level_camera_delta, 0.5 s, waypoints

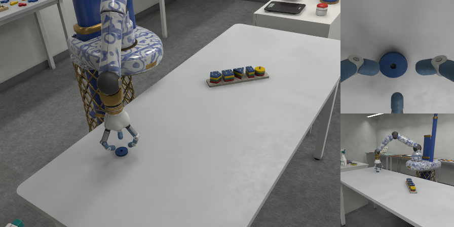R -232 799 975, 0 100 1, 76 -1 65, 52, tips 0 -34 135, 30 17 135, -30 17 135. Base. Camera 833, -4 57 82, 100 7 0

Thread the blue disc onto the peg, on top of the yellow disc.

R499531496499500500501t500501500i500500500m500500500 B500500500
